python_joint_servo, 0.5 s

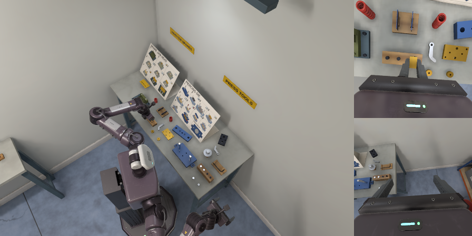R joints 41 109 -3 131 -66 20 -58, 437 -310 1208, 65 20 -73, 29 -96 0, 110. L joints 75 134 -90 127 -58 -2 -78, 235 538 931, 29 10 -95, 33 -94 0, 18. Torso joints 721. Base. Camera 91 -479 2591, 17 49 -85, 95 -32 1
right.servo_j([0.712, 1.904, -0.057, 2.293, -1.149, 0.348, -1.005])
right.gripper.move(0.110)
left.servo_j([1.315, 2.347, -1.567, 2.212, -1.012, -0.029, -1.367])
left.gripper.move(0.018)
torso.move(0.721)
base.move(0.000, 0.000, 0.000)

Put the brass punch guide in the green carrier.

right.servo_j([0.709, 1.905, -0.054, 2.292, -1.149, 0.349, -1.005])
left.servo_j([1.265, 2.299, -1.484, 1.902, -1.052, 0.149, -1.565])
left.gripper.move(0.000)
